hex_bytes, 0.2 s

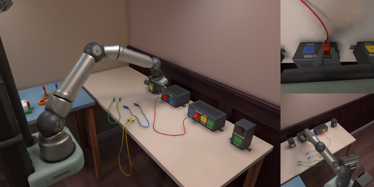R 137 617 1195, 27 94 22, -63 0 77, 18. Camera 698, 0 46 89, 100 1 0

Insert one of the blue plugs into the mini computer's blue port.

87986D7077287FD5B6D68
